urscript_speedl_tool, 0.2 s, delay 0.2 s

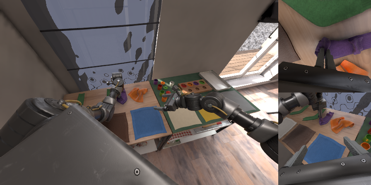R 138 531 384, -65 62 45, 57 0 82, 110. L -182 712 580, -5 99 -11, 35 12 93, 5. Base. Head 34 49. Camera 1500, 0 75 66, 100 0 0

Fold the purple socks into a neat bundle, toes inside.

speedl(in_tool([0.000, 0.000, 0.000, 0.00, 0.00, 0.00]), a=5) # right
rq_move(0) # right
speedl(in_tool([-0.004, 0.048, 0.029, 0.14, 0.00, -0.22]), a=5) # left
rq_move(248) # left
set_base([0.000, 0.000, 0.00])
set_head([0.00, 0.00])
